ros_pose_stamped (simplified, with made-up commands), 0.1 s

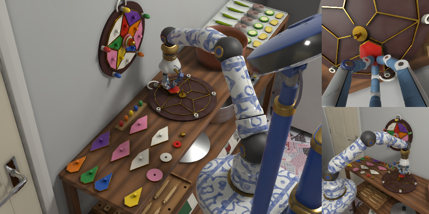R 593 -185 887, -1 -1 -100, 77 64 -1, 8, tips 0 -11 147, 10 6 146, -11 7 147. Base. Camera -392 997 2179, 48 -55 -68, -75 -66 0
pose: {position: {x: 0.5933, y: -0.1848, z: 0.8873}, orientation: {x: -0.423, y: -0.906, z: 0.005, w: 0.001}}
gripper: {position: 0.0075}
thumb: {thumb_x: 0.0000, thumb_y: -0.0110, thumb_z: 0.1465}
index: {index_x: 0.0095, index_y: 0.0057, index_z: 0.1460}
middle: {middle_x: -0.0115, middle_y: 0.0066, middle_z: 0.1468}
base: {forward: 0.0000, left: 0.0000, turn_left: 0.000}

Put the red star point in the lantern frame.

pose: {position: {x: 0.5934, y: -0.1842, z: 0.8777}, orientation: {x: -0.423, y: -0.906, z: 0.005, w: 0.001}}
gripper: {position: 0.0000}
thumb: {thumb_x: -0.0010, thumb_y: -0.0010, thumb_z: 0.1415}
index: {index_x: -0.0024, index_y: 0.0008, index_z: 0.1390}
middle: {middle_x: 0.0020, middle_y: -0.0029, middle_z: 0.1384}
base: {forward: -0.0001, left: 0.0001, turn_left: 0.000}
